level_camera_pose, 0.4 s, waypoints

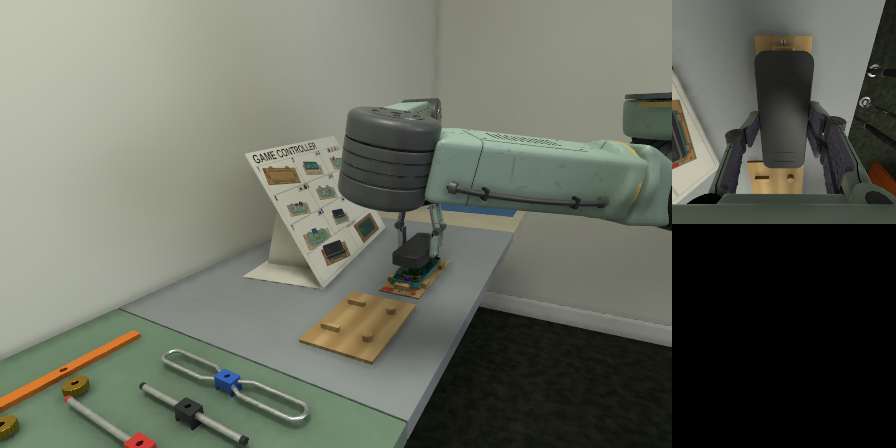R 155 271 753, 0 100 0, 85 0 -52, 57. Base. Camera 342, -1 28 96, 100 4 0
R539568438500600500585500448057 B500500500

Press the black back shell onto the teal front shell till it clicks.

R539572438500600500585500447048
